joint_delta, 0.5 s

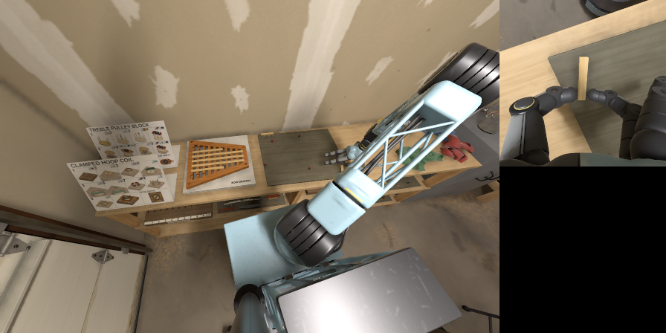R joints 68 50 10 103 -4 30 -120, 399 -544 52, 5 10 -99, 46 88 11, 16, tips 0 -21 158, 30 123 159, 0 19 160, -30 123 158. Torso joints 652. Base. Head -16 57. Camera 7 184 930, 52 -15 -84, -27 -96 0

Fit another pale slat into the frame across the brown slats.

R498511499501498488502501t500500500i500503498m500499500r500502499 B500500500
